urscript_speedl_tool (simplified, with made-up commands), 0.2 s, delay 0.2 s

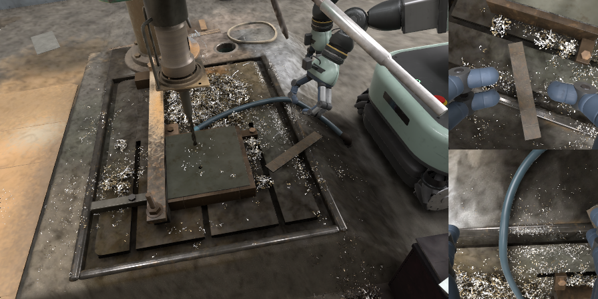R 240 590 896, 0 100 0, 15 0 -99, 126, tips 0 -75 146, 12 74 147, -12 74 147. L 155 569 691, -51 81 -28, -42 5 90, 43, tips 0 31 129, 12 -29 130, -12 -29 130. Camera 730, -6 71 70, 100 9 0

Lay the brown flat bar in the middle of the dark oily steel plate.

right: speedl(in_tool([0.000, 0.000, 0.092, 0.00, 0.00, 0.00]), a=5)
right: rq_move(0)
right: set_thumb([0.000, 0.000, 0.000])
right: set_index([0.000, 0.000, 0.000])
right: set_middle([0.000, 0.000, 0.000])
left: speedl(in_tool([-0.052, 0.004, 0.073, 0.00, 0.00, 0.00]), a=5)
left: rq_move(167)
left: set_thumb([0.000, 0.000, 0.000])
left: set_index([0.000, 0.000, 0.000])
left: set_middle([0.000, 0.000, 0.000])
